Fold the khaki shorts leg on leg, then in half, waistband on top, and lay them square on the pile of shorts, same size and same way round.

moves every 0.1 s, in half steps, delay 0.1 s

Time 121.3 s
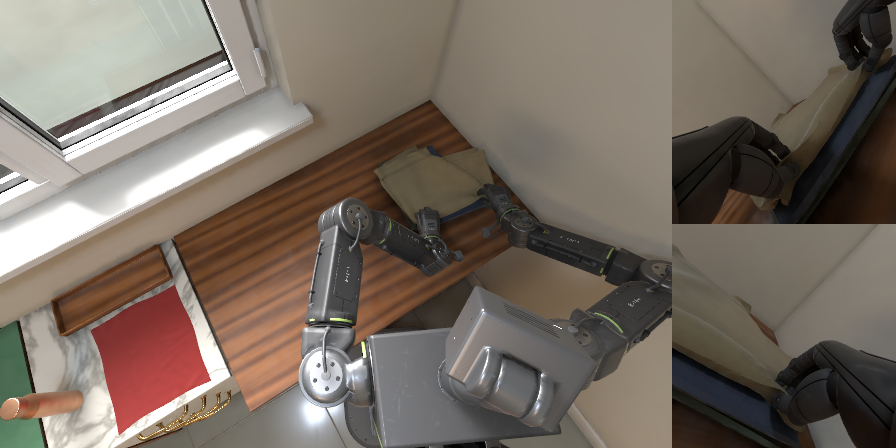C568 R598751373492590542483457589002t513537602i519551606m503551606r490547601l477544592e656689288 L556751355503590543494543410000t521460601i519446606m502451605r489456602l476455592e493675323

R499498494487500498500t500492502i500498499m501499499r500504501l500508500 L499496491487500501500t492511503i498504499m501499500r500493500l501495500e482508501
R499498494487500498500t500491502i502499499r500504501l500505500 L498498492487500501500t491512503i497503499l501495500e478510502
R499496494487500498500t500490501i501502499m500503499r500507501l500506500 L499498494487500501500t492513501i499500498m501496499r500494500l500494500e479514500
R499498494487500498500i501501499m500502500r500503500l500503500 L497498495487500501500t494508500i499502498m501498499r500498500l500496500
R499498494486500496500t500492500i501505500m499506500r500505500l500507500 L497498495487500501500t496509500i499497499m501494499r500495500l500494500e479512500
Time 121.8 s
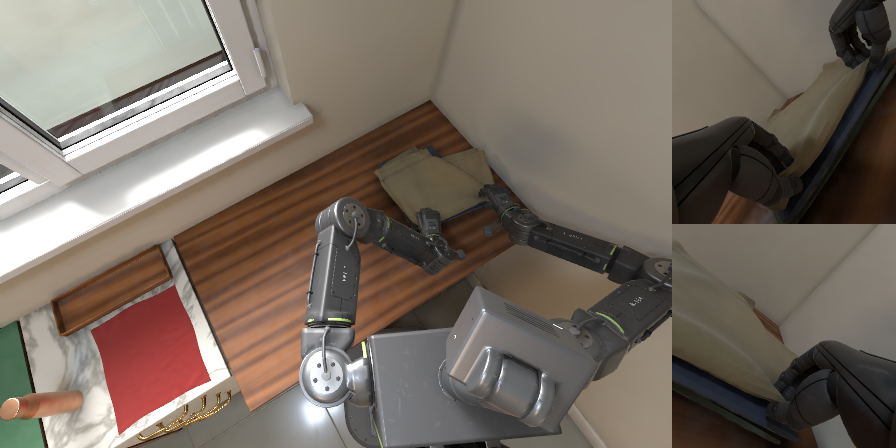C568 R599751372493593535483464592012t513527605i517552605m504551605r490552602l477552592e656687288 L556751354502593535493535407013t513473605i518447606m503448606r489448602l477448592e491676323

R499498494486500496500t500498500i501504500m500503500r500502500l500504500 L497498495487502501500t499505500r500497500
R499498494486500496500t500497500i501508500m500505500r500505500l500506500 L499500494487502501500t502503500i500493500m500492500r500494500l500494500
R499498494486500499500t500499500i500504500m500502500l500503500 L499498494488500500500t503500500i500494500m499496501
R499498494487500498500t500496500i499506500m500505500r500506500l500505500 L499498494487500501500t502502500i500493500m499497501r500495500l500495500
R499496494487500498500t500498500i499501500m500502500r500503500l500503500 L499498494488500500500i500497500m500498500r500496500l500496500
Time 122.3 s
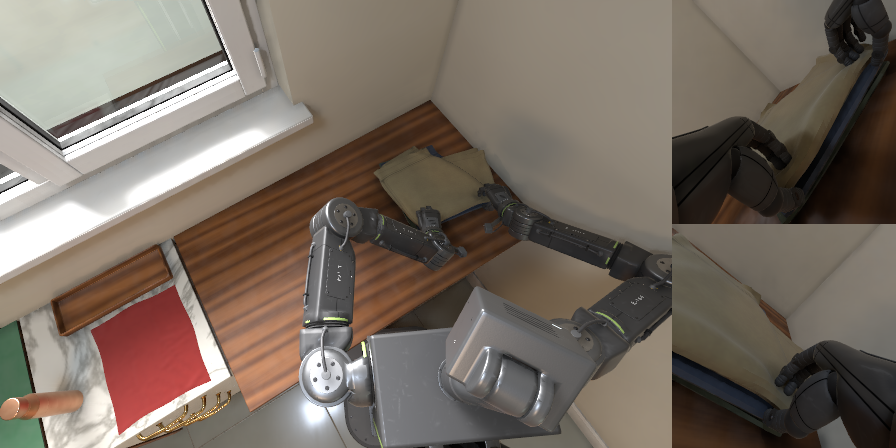C568 R599751371495596526482473595026t513521605i519559605m503558605r490558602l477560592e656685290 L556751353502596526492526404028t512481604i517441605m504440605r489442602l477440592e487677323

R499498491t500497500i499502500m500503500r500503500l500503500 L498498492491500501500m500499500
R500498488495500499500i500501500m500502500l500502500 L498500489t500502500m500499500
R503498485t500498500 L500500484496500500500
R504498484497500499500t500498500m500501500r500501500l500502500 L501500481m500499500r500499500l500499500
R503498482497500499500l500501500 L501498478497500499500i501500501
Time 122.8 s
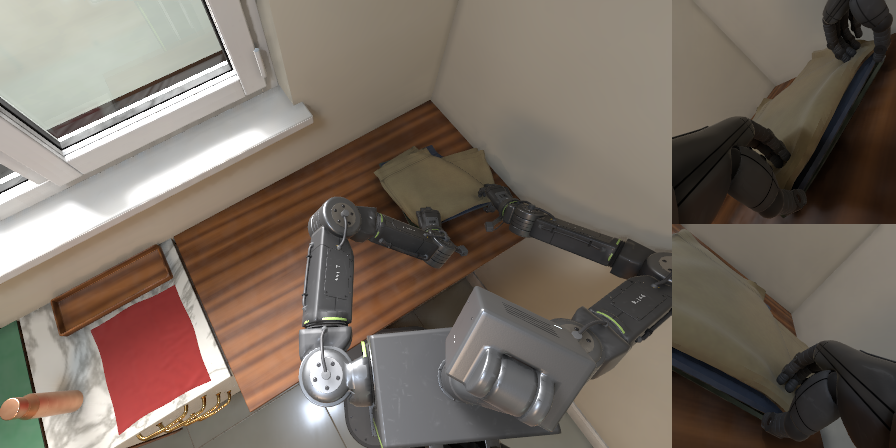C568 R599751369496598520482479596033t512517605i518563605m503562605r490562602l477564592e656683290 L556751351501598521493521402033t512483604i517437605m503437605r489438602l477436592e487676323

R504498479497500499500i500501500m500501500r500501500l500501500 L501498478497500499500t500501500i501500501r500499500l500498500
R504498479497500499500t500499500r500501500 L501498478e499514498
R503498477497500499500t500498500i500501500m500502500r500502500l500502500 L501500478497500499500t500502500i501500500m500499500r500499500e495514499
R503498477497500499500 L500500477496500500500e496518498
R505498476497500499500t500497500i500502500m500502500r500503500l500503500 L500498477t501503500i500499499m500498499r500498500l500498500e502506499
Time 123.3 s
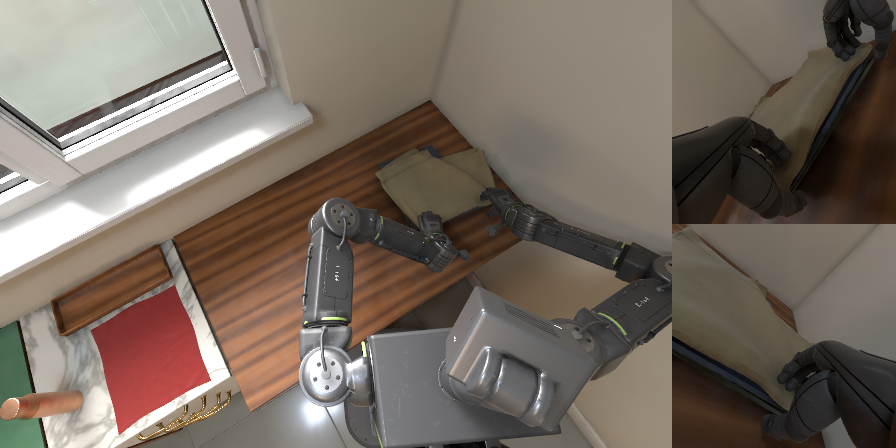C568 R600751365496598519482481596036t512515605i518564605m503564605r490564602l477566592e658682288 L556751347502598519493519402036t512485604i518436606m503436606r489436602l477434592e486677323

R505492474496500500500i500502500 L501492474496500500500i499498499m500498499r500497500l500497500e503494501
R504484472495500499500t500498500i500502500m500502500r500502500l500502500 L502484471496500500500t500502500i499498499e508480502
R504470472495500499500t500497500i500503500m500503500r500503500l500503500 L502472471496500500500t500503500i499496500m500497500r501497500l500497500e511466503
R504462475495500499500m500502500r500502500l500502500 L501462474496500500500t500503500i500497500r501497500l500497500e511456503
R502456480t500496500i500504500m500504500r500504500l500504500 L500456479496498500500t500504500i500497500m500497500r500496500l500496500e511450503
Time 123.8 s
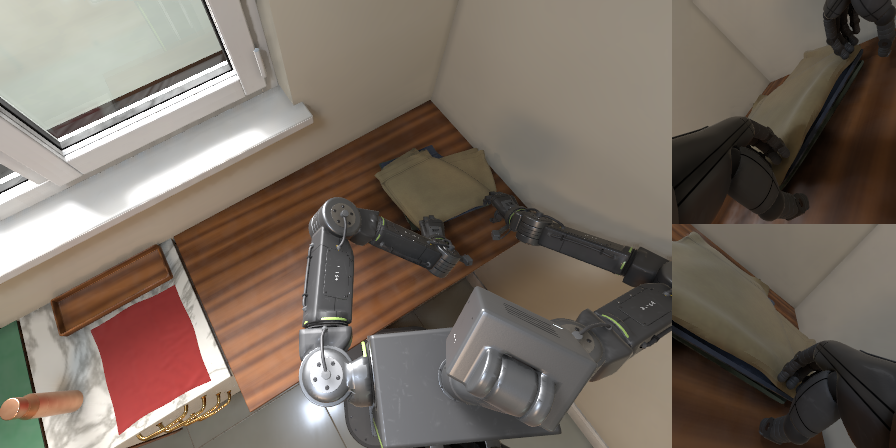C568 R602749360497599516482484597043t512512605i518567605m503567605r490567602l477570592e660680284 L557749342501599516493516402043t513488604i517432605m503432605r489433602l477431592e487676323

R500454488495498499500t500498500i500502500m500502500r500502500l500502500e507480489 L497454488494496501500e505450501
R498454497495498499500t501495500i500505500m500504500r500505500l500504499e504480495 L497452495494494501500t500505500i500496500m500496500r500496500l501498500e503454498
R495452503492496498500t501498500i500502500m500502500r500502500l500501500e501484502 L495452503493492500500t500502500i500498500m500498500r500498500l500499500e499456498
R493452509492496498500t500495500i500505500m500505500r500505500l501502500e500484507 L493452509493490500500t500505500i500496500m500496500r500496500l500496499e495460499
R491450512492494498500t500497500i500502500m500503500r500502500l500501500 L491452512493490500500t500502500i500498500m500498500r500498500l500498499e492460498
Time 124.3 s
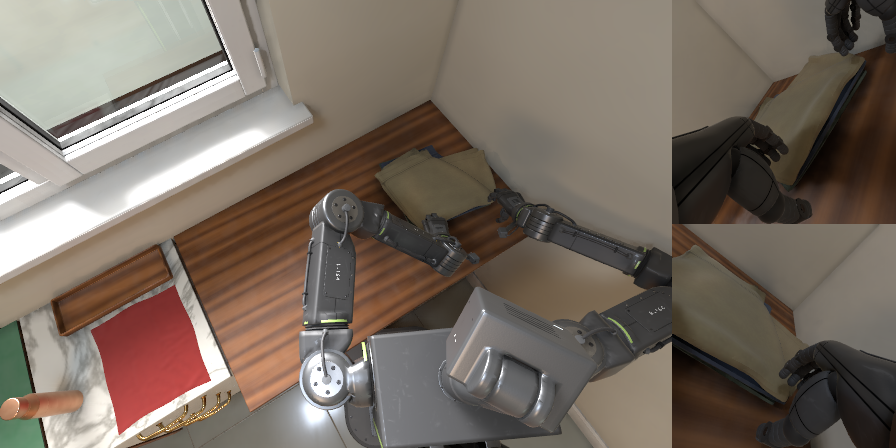C568 R602740358498599512481488597053t513507605i518572605m503572605r490573602l477575592e661676282 L557740340501599512495512401053t512493604i517428605m503428605r490427602l477426592e488666323

R489448516t500495500i500505500m500505500r500505500l500504499 L490450515493490500500t500505500i500495500m500495500r500495500l500496498e495452496
R488448519495496499500t500497500i500503500m500502500r500502500 L488450519493490500500t500502500i500498500m500498500r500498500l500498499e496440493
R485450523495496499500t500495500i500505500m500504500r500504500l500505498 L487450521493490500500t500505500i500496500m500496500r500496500l499494498e503432489
R485450525493496500500t500497500i500503500 L485448525493490500500t500502500i500498500r500498500l499495498e499430487
R482452529493496500500t500496500i500504500m500504500r500504500l500504498 L484450528494490501500t500504500i500496500m500496500r500496500l499494498e500430484
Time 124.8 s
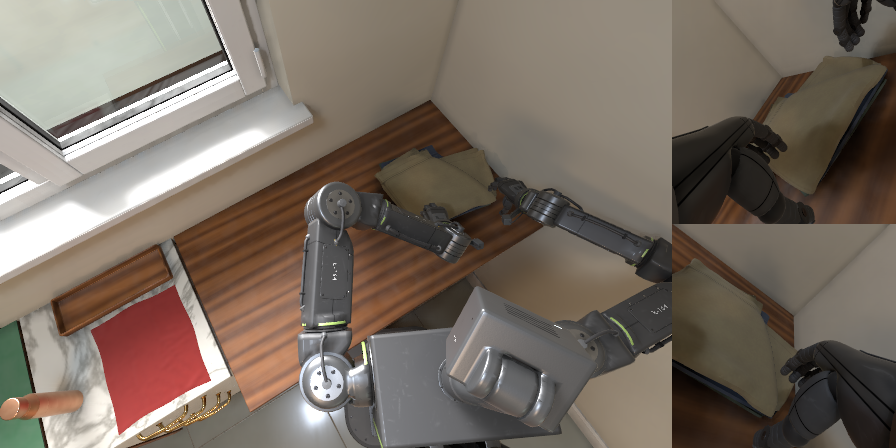C568 R600730362499600507477493597064t512501605i518578605m503577605r490578602l477578591e660674285 L555730343500600507502507400063t512498605i518423605m503423605r489423602l477424591e487655322

R482450532495496499500t500497500m500503500r500504500l500503499 L482450529496490500500t500502500i500498500e497436483
R480452533495496499500t500497500i500503500m500503500l500503499 L483452531496492500500t500504500i500496500m500496500r500496500l500497499e495448484
R482454532t500497500i500503500m500503500r500503500l499504498 L482454532496492500500t500502500i500498500m500498500r500498500
R480456533496498498500m500503500 L482458532496492500500t500503500i500497500m500497500r500497500l500498499
R480458533497498499500t500498500i500502500m500503500r500503500l500503499 L482460532496492500500
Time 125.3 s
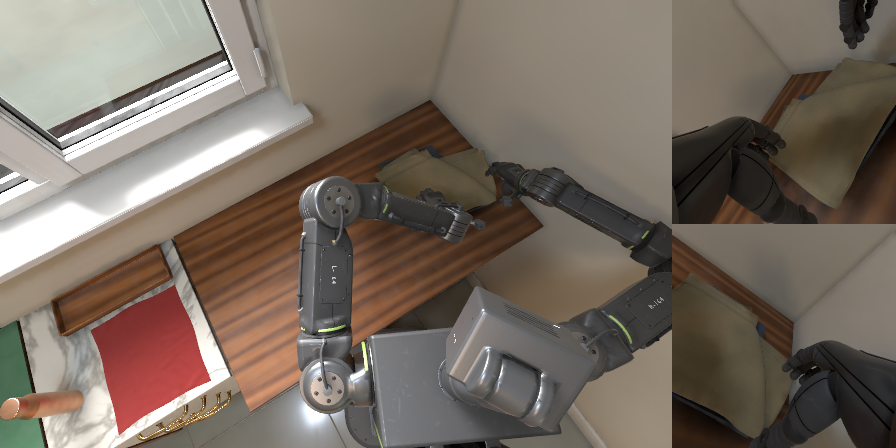C568 R597721368499600502475497597075t512495605i518583605m503582605r489583602l477582589e657672291 L552721349500600503509503400073t512504604i518418605m503418605r489417602l476417589e486643319

R482462532497498499500 L483464531496494500500t500502500i500498500m500498500r500497500l500498499
R484468528497498499500 L484468528497496499500
R491476519 L488476519r500499500
R493486509 L493486509
R497494502
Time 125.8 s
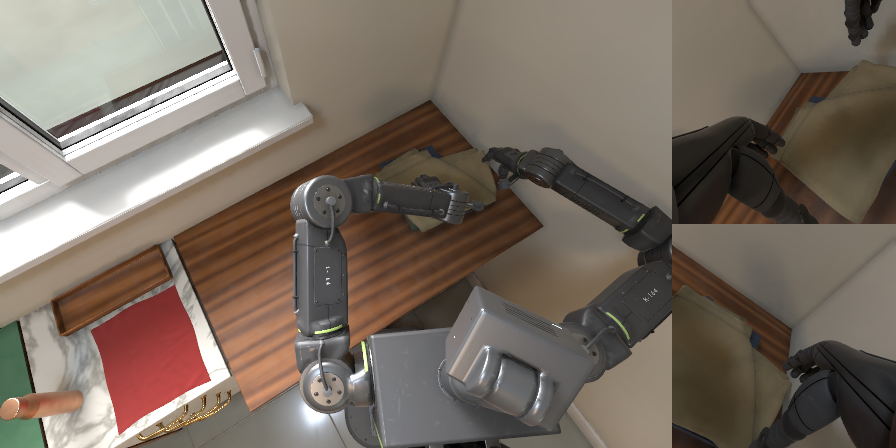C568 R594714374500600500473500596079t512494604i518585605m503585605r489586602l477584588e653670298 L549714356500600500513500401078t512506604i518415605m503415605r489414602l476415588e482641318

hold
hold
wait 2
L488502500503502501500r500501500
L480504502506506499500t500499500i500502500m500501500r500502500l500501500
L472508503511510498500i500501500
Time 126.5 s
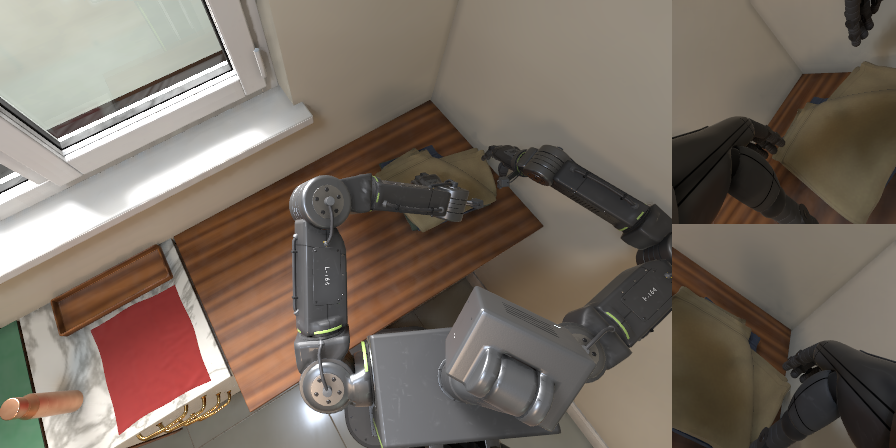C568 R593714375500600500473500596079t512494604i518585605m503585605r489586602l477584588e653670298 L548713356500600500513501401078t512506604i518415605m503415605r489414602l476415587e482641318

L465508504512512497500t500498500i500502500m500502500r500502500l500501501
L463510503513514499500e467496496
L462512506513514499500t500498500i500502500m500502500r500502500l500501501
L460516507516514500500t500496501i500503501m500502501
L457518509516516500500t500498500i500502500r500502500
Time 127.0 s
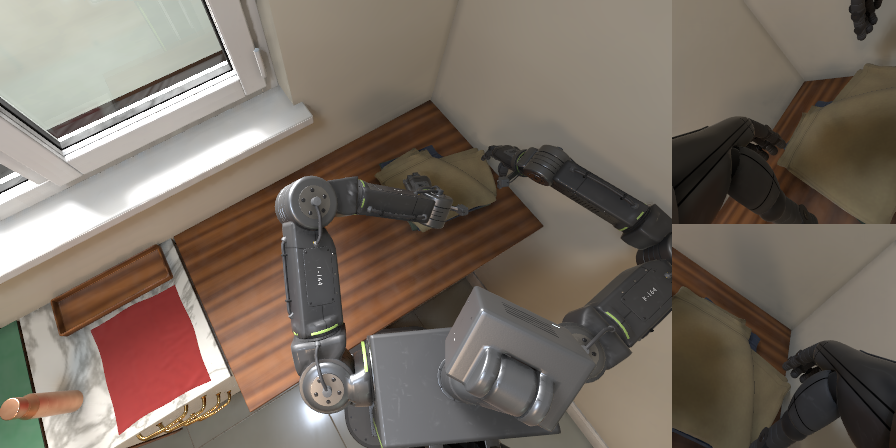C568 R593713375500600500473500596079t512494604i518585605m503585605r489586602l477584588e653670298 L542715358501600509505509400073t512504605i518418605m503417605r489417602l476417588e475640318

L456520512518518499500t500496500i500503500m500502500l500502501
L454522513518518499500t500501500i500501500
L455524515520520498500t500496500i500503500r500502500l500502501
L455526517520520498500t501487500i500507500m500504500r500503500l500502501
L457528521521520497500t500499500i500499500m500501500e449532495
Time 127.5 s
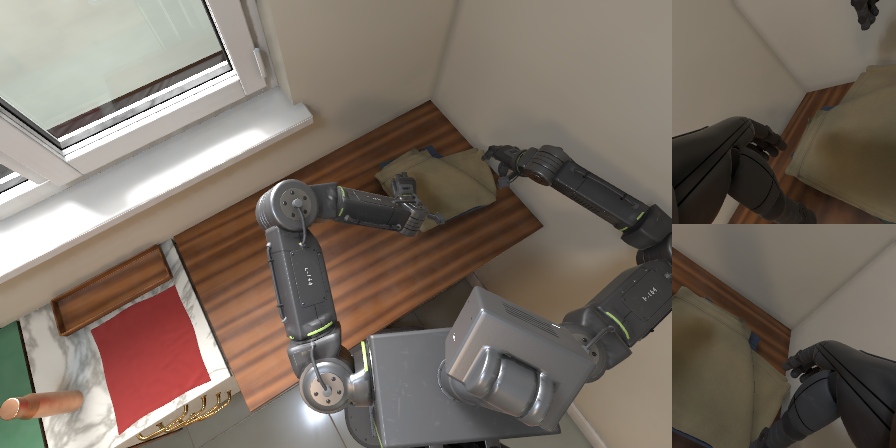C568 R593714375500600500473500596079t512494604i518585605m503585605r489586602l477584588e653670298 L534720361503598521493521402067t512500605i518422605m503420605r489419602l476419589e466643317

L458530523521522497500t500494500i500505500m500505500r500503500l501502501
L461532528522522498500t500505499i500499500m500501500e446552495
L463536531524522497500t500502499m500502500r500502500l500502501e440570493
L462540538525522495500i500498500e436584489
L463544543524524490500r500502500l500502501e428600480
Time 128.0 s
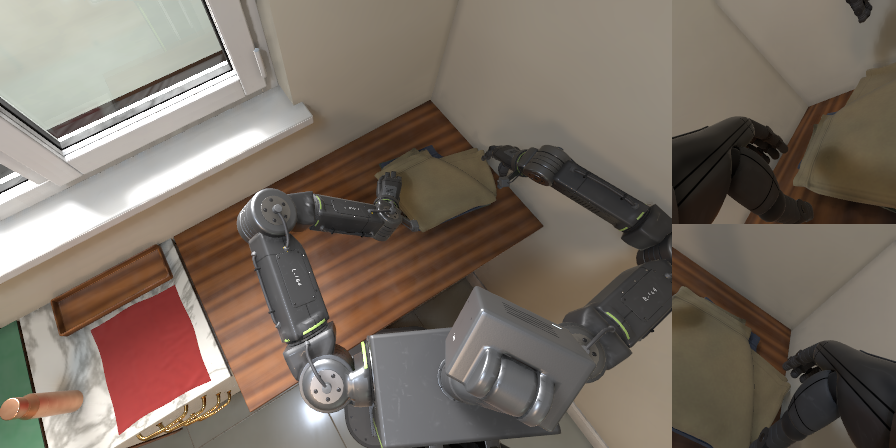C568 R593714375500600500473500596079t512494604i518585605m503585605r489586602l477584588e653670298 L526726367509594534479535409059t513496605i518425606m503424605r489423602l477422591e455652316

L459550549523524489500t500495500i500502500m500501500r500501500
L457554553523524489500t500498500i500501500m500502500r500502500
L458556555525524488500t500496500i500501500r500501500l500501500
L460558554525524488500t500491500i500504500m500503500r500502500l500501500
L464558549525524488500t500499500i500499500m500501500l500501500
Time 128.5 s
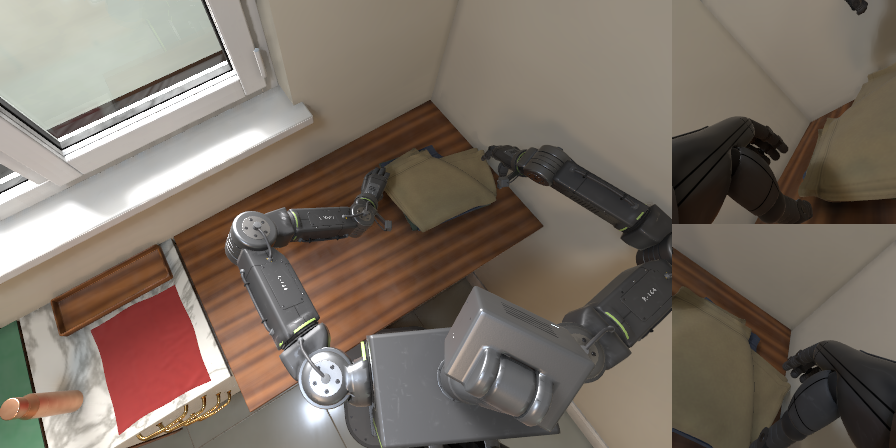C568 R593713375500600500473500596079t512494604i518585605m503585605r489586602l477584588e653670298 L519735378521586546467551421055t513494604i518425606m503426605r489426602l477424591e443671311

L467558543523524489500t500502500i500501500m500501500l500501500
L473556532523524489500i500501500r500501500e494612462
L479554524520520491500
L491550517515514494500
L507546517510506494500
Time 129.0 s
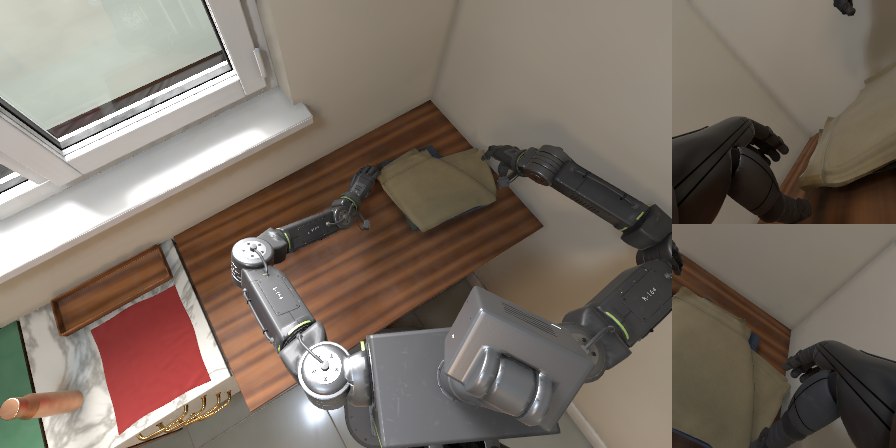C568 R593713375500600500473500596079t512494604i518585605m503585605r489586602l477584588e653670298 L514746386536575555459566437052t513493604i518428606m503428605r489427602l477426591e439692304

L523540519507502496500
L531532521507500496500
L534520522
L530510519
L527502519
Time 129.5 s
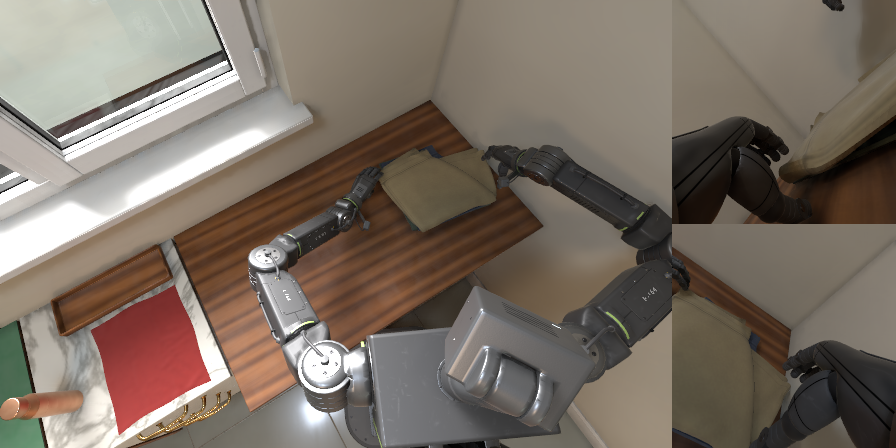C568 R593714375500600500473500596079t512494604i518585605m503585605r489586602l477584588e653670298 L518754391540571557459570442052t513493604i518428606m503428605r489427602l477426591e447702305

L524498516
L521498516
L521498516
L518498515
L517498513
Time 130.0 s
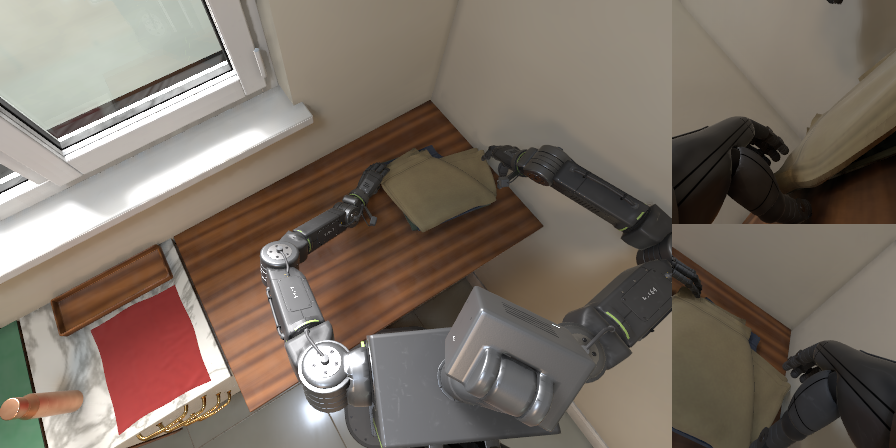C568 R593714375500600500473500596079t512494604i518585605m503585605r489586602l477584588e653670298 L523755395540571558459571442052t513493604i518428606m503428605r489427602l477426591e453703308

L514496512
L512496509
L509496507
L504498502
hold
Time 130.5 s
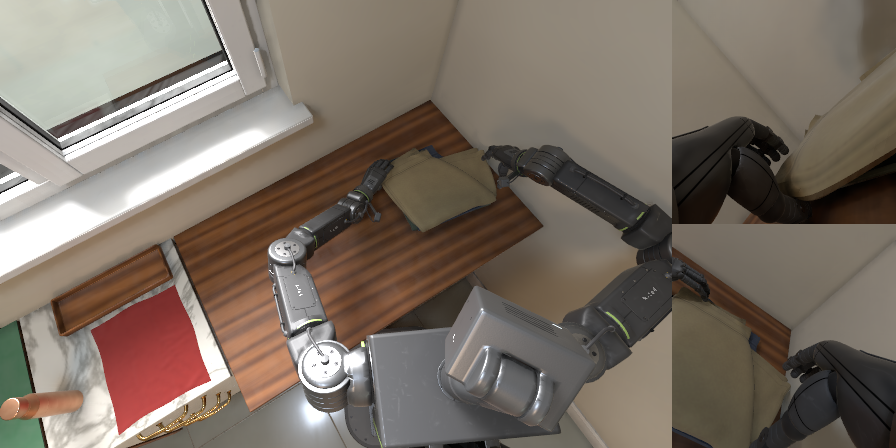C568 R593714375500600500473500596079t512494604i518585605m503585605r489586602l477584588e653670298 L526755398540571558459570442052t513493604i518428606m503428605r489427602l477426591e457703309

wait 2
Lt500499500r500504500l500504500
L497496495t500491500i500504500m500502500r500505500l500505500
Lt500498500i500501500r500501500l500502500
L496496493t500495500i500504500m500505500r500504500l500503500
L496498493i500504500m500505500
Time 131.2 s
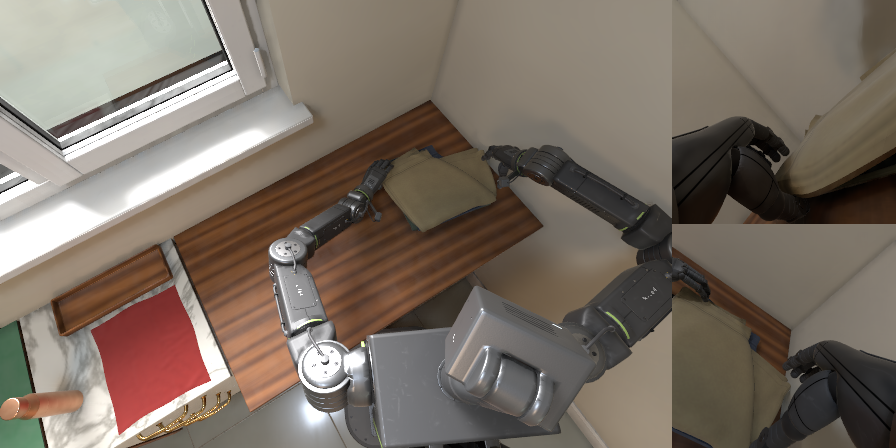C568 R593714375500600500473500596079t512494604i518585605m503585605r489586602l477584588e653670298 L526755398540571558460571442046t513489605i517430606m503429605r489431602l477430592e457703309

L496498493t500496500i500504500m500505500r500505500l500505500
L496498493t500496500i500505500m500505500r500504500
L496498493t501491498i500506499m500503499r500505500l500504500
L496498493t502476494i500513498m500506499r500505500l500504500
L496498493t504465486i500520494m500510497r500505500l500505500
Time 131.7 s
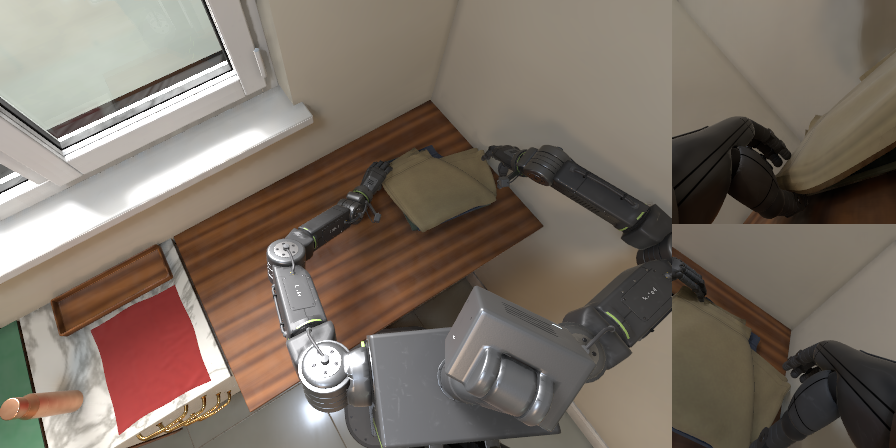C568 R593714375500600500473500596079t512494604i518585605m503585605r489586602l477584588e653670298 L525755397540571558459571442034t513483604i517437605m503436605r489437602l477436592e456703309

L496498493t503470487i500518495m500511498r500504500l500505500
L496500493t502480491i499515495m500510498r500506500l500506500
L496502493t502485493i499517495m500507499r500506500l500506500
L496502493t502485492i499519494m500507498r500506500l500505500
L495502491t502485492m501508498r500505500l500505500
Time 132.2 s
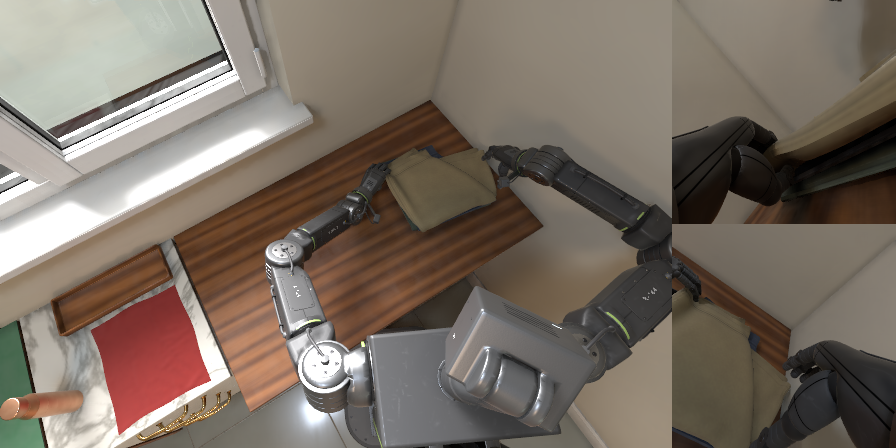C568 R593714375500600500473500596079t512494604i518585605m503585605r489586602l477584588e653670298 L525754396540571558460571442001t515459598i517444605m503446604r489446602l477444592e455704308

L495502491t502484491i499520493m501508498r500504500l500504500
L495502491t502482490i499521492m501509497
Lt502481489i499522492r500502500l500502500
L496502493i499523491m500510496r500502500l500502500
L496500493t502480488
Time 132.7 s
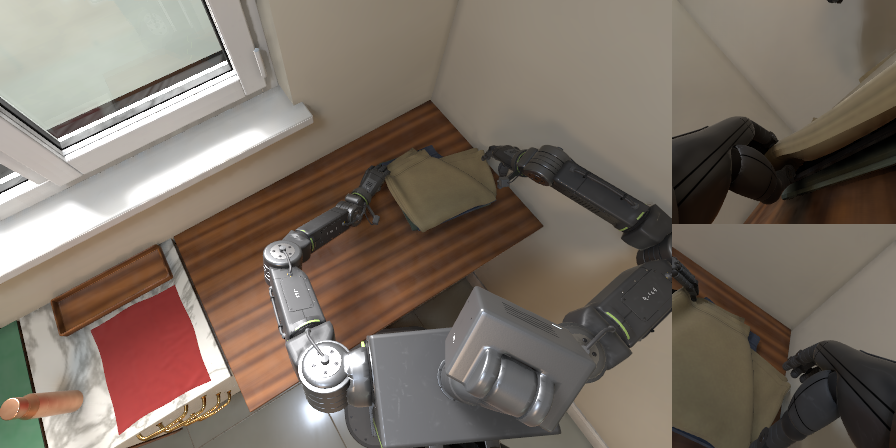C568 R593714375500600500473500596079t512494604i518585605m503585605r489586602l477584588e653670298 L524754395540571558460571442000t515459599i518445605m504448605r489452602l477450592e454704308

Ll500502500e499510494
Li498524491r500501500e498524485
Lm501510496e501536478
Lr500501500e502540476
Lt500478486m500510496r500502500l500501500
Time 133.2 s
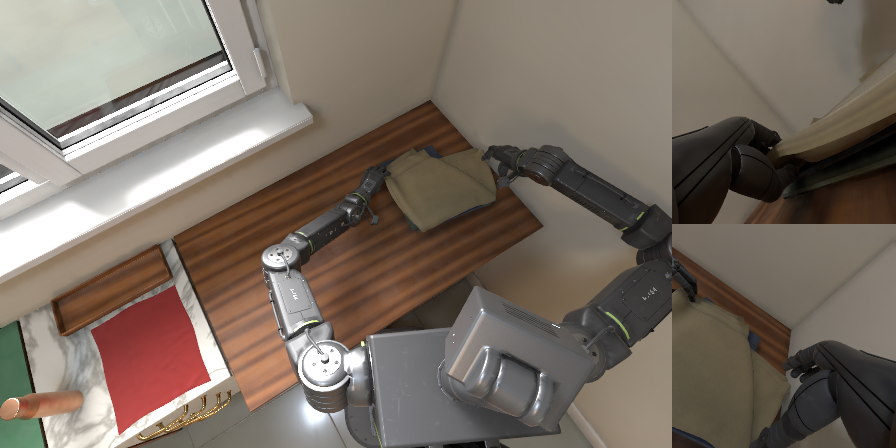C568 R593714375500600500473500596079t512494604i518585605m503585605r489586602l477584588e653670298 L524754395540571558460571442000t517460600i523446606m504450604r489454602l477452592e453706306

L500500496
Lt500477486m500510496l500501500
Li492523491l500501500
Lm501509496r500501500
L501500495t500476485i492524490m501510496l500502500
L501496495r500502500
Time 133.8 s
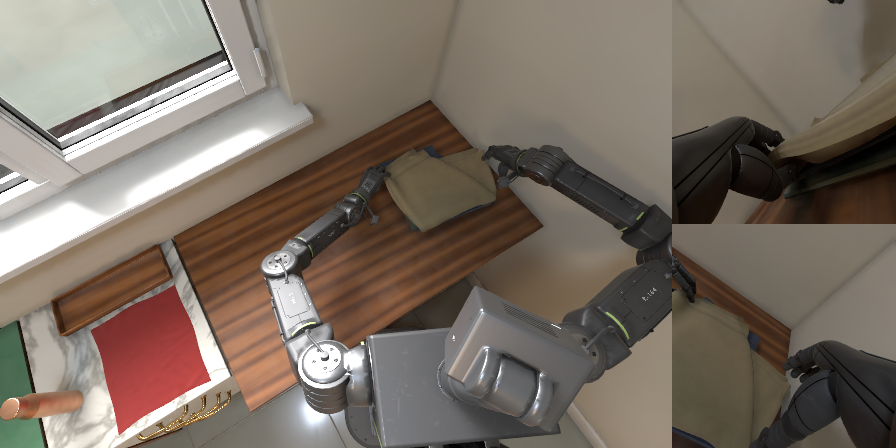C568 R593714375500600500473500596079t512494604i518585605m503585605r489586602l477584588e653670298 L523754395540571558460571442000t518460601i525447606m503452605r489456602l476454592e453710303

L502490496i493525489
L501482497
L499478498t502476485
L499474498i497526489
L499472498500502500500
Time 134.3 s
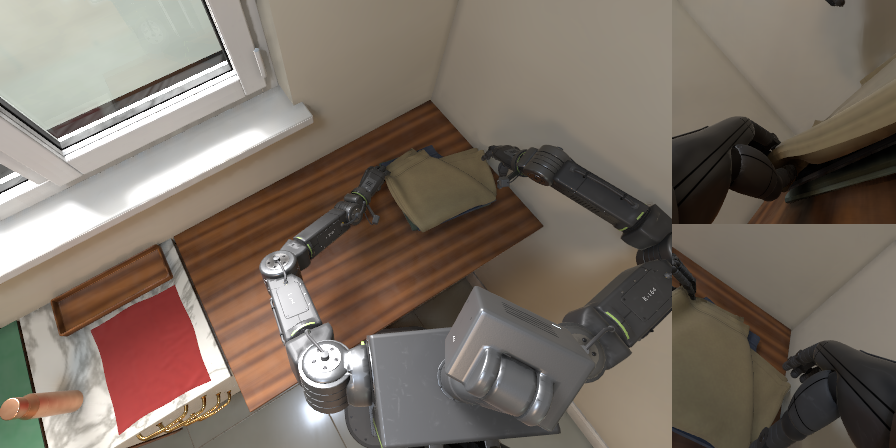C568 R593714375500600500473500596079t512494604i518585605m503585605r489586602l477584588e653670298 L524752395540571558459570442000t516459601i519446607m504453605r489458602l476456592e452709303

L502470499m500509495
L502468499t501475484i496527488m500510495l501501500
L503466498
L503464501500502500500
L504460502502504499500t502475484r500501500
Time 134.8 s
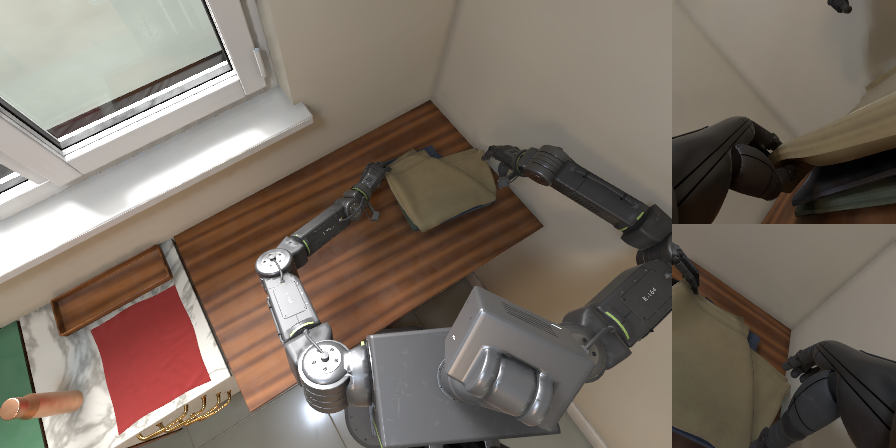C568 R593714375500600500473500596079t512494604i518585605m503585605r489586602l477584588e653670298 L524747395541571557459570442000t516459601i520446607m502453605r489458602l477456592e450707304

L504458507502506499500
L506458510
L507458512500506500500
L510466513500506500500
L514476515500506500500
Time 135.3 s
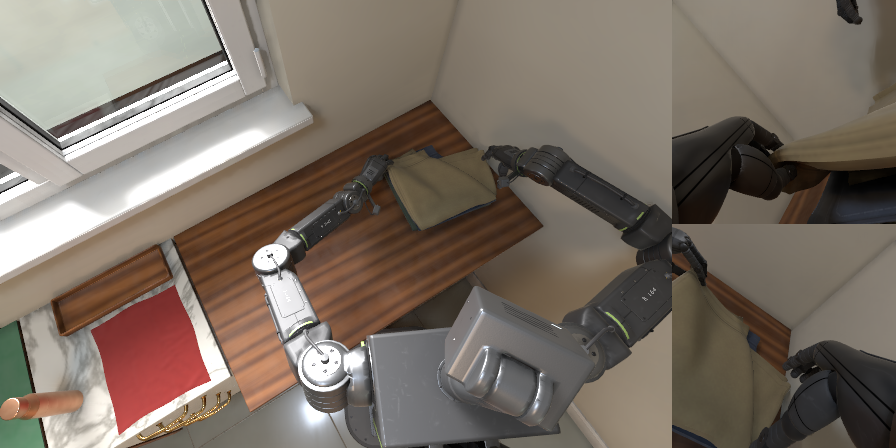C568 R593714375500600500473500596079t512494604i518585605m503585605r489586602l477584588e653670298 L525739397542571557457571444000t516459601i520446607m502453605r489459602l477457592e450703306

L518488519500506500500e546558487
L512506521500506500500e571592470
L502526520500506500500e583600463
L497536515e582580470
L500536512501504497500e570552482
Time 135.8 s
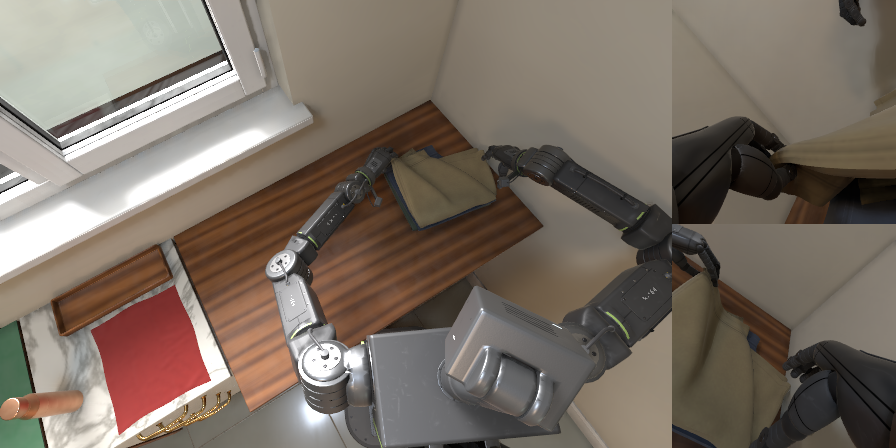C568 R593714375500600500473500596079t512494604i518585605m503585605r489586602l477584588e653670298 L528738402545571554454570446000t516459601i520446607m502453605r489459602l477457592e459713303

L501534509
L501530506
L502528503500502500500
L501526502
L500526500
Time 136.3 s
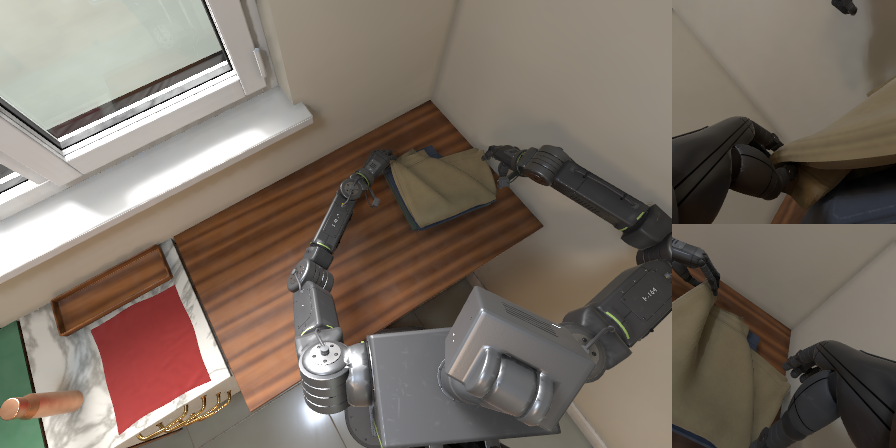C568 R593714375500600500473500596079t512494604i518585605m503585605r489586602l477584588e653670298 L529745404547571553453571447000t516459601i520446607m502453605r489459602l477457592e470721301

L500524500
L499524498
L499522498
L499520498
hold
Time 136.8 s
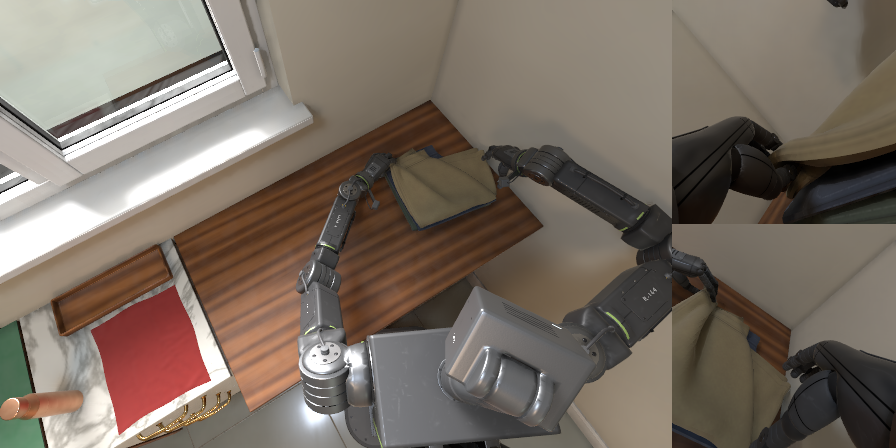C568 R593714375500600500473500596079t512494604i518585605m503585605r489586602l477584588e653670298 L529750404547571553453571447000t516459601i520446607m502453605r489459602l477457592e474722301

hold
hold
hold
hold
L502500496 B501500501
L509500492500502500500 B502501503
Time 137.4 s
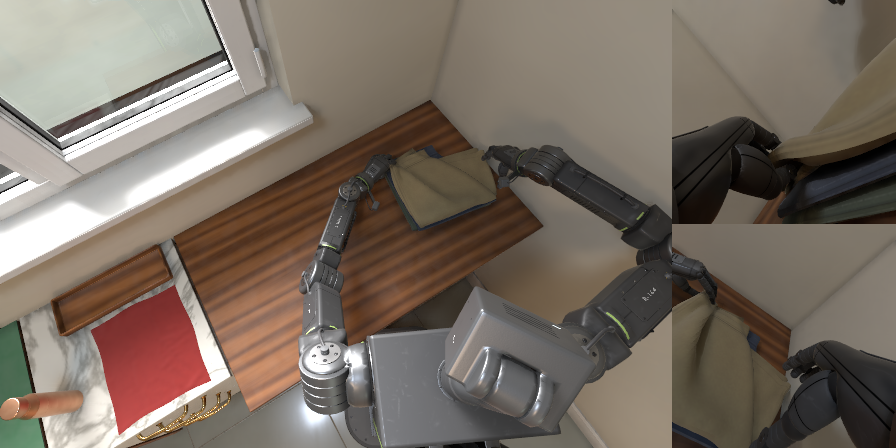C568 R593714375500600500473500596079t512494604i518585605m503585605r489586602l477584588e653670298 L529752404547571553453571447000t516459601i520446607m502453605r489459602l477457592e476722301

L521502488500504500500 B505503506
L534502482500506500500 B508504510
L545502478500506500500 B510505513
L558500475500508500500 B511505516
L566498470500508500500 B512506517
